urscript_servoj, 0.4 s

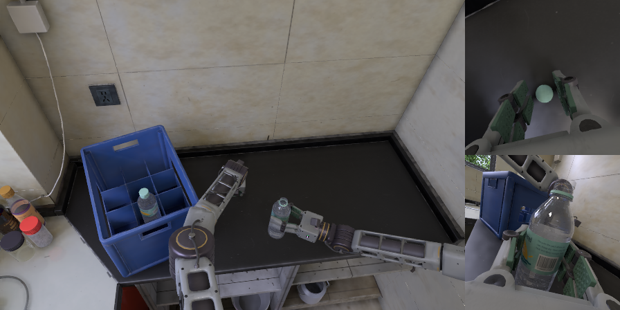R joints 48 38 -88 86 -133 -27 -171, 608 24 129, 51 86 1, 86 -51 -1, 55. L joints 70 14 -95 40 75 -48 26, 802 151 29, 37 -5 -93, -13 -99 1, 46. Torso joints 440. Camera 55 265 1088, 66 -9 -75, -12 -99 1
servoj([0.8336, 0.6665, -1.5379, 1.5013, -2.3228, -0.4626, -2.9910]) # right
rq_move(129) # right
servoj([1.2264, 0.2444, -1.6630, 0.7032, 1.3064, -0.8421, 0.4531]) # left
rq_move(150) # left
set_torso([0.440])

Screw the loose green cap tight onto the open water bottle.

servoj([0.8340, 0.6677, -1.5371, 1.5036, -2.3224, -0.4615, -2.9913]) # right
rq_move(137) # right
servoj([1.2208, 0.2341, -1.6608, 0.6842, 1.3064, -0.8356, 0.4446]) # left
